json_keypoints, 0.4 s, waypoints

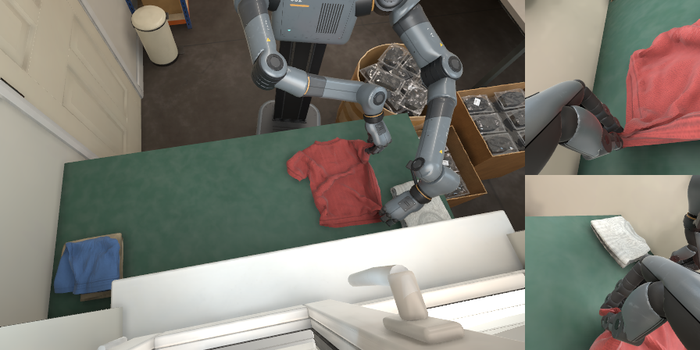R 430 280 68, 1 -1 -100, 80 60 0, 0, tips 15 33 122, 23 46 123, 6 47 125, -13 48 121. L 691 304 61, 7 2 -100, -62 78 -3, 0, tips 15 -38 124, 24 -51 125, 6 -47 125, -13 -48 121. Base. Camera 952 -111 974, -38 -2 -93, -8 100 1
{"right": {"points": [428.7, 282.2, 188.1, 421.5, 274.5, 68.1, 437.6, 286.4, 68.1], "thumb": [15.1, 32.5, 121.9], "index": [23.4, 46.1, 123.4], "middle": [5.6, 47.4, 124.7], "ring": [-12.6, 47.7, 120.7]}, "left": {"points": [683.3, 302.2, 180.7, 685.0, 312.1, 60.8, 697.5, 296.4, 61.3], "thumb": [14.9, -37.9, 124.2], "index": [23.8, -50.8, 125.0], "middle": [5.6, -47.5, 125.1], "ring": [-12.6, -48.0, 121.2]}, "base": [0.0, 0.0, 0.000]}

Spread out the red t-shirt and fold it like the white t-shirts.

{"right": {"points": [438.7, 249.2, 194.0, 431.1, 241.0, 74.1, 446.5, 253.9, 73.9], "thumb": [21.1, 63.2, 107.6], "index": [22.3, 27.2, 113.0], "middle": [5.6, 36.6, 118.6], "ring": [-12.2, 48.0, 121.4]}, "left": {"points": [690.2, 283.4, 183.3, 690.9, 293.0, 63.3, 702.7, 276.9, 63.7], "thumb": [22.4, -77.2, 103.4], "index": [21.9, -26.6, 113.2], "middle": [5.6, -35.9, 118.2], "ring": [-13.1, -48.3, 121.1]}}
